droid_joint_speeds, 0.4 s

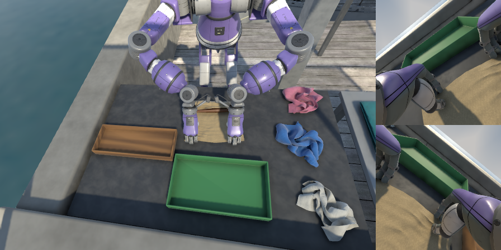R joints 115 34 -113 91 45 -52 82, 608 -122 815, 1 0 -100, 100 0 1, 14, tips 15 32 124, 21 62 125, 4 62 125, -13 60 122. L joints 109 24 -104 86 43 -61 81, 609 47 815, 0 0 -100, -100 -1 0, 17, tips 15 -31 124, 21 -63 126, 4 -63 125, -12 -60 122. Torso joints 400. Base. Camera 1049 -38 1647, -52 -12 -85, -7 99 -11

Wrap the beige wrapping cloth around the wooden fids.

[0.00, 0.00, 0.00, 0.01, 0.00, 0.00, 0.00, 0.96, 0.000, 0.004, 0.000, 0.000, -0.002, 0.000, 0.000, -0.003, 0.000, 0.000, -0.004, 0.000, 0.00, 0.00, 0.00, 0.01, 0.00, 0.00, 0.00, 0.96, 0.000, -0.008, -0.002, 0.000, 0.005, -0.002, 0.000, 0.003, 0.000, 0.000, 0.000, 0.000, 0.000, 0.000, 0.000, 0.000]
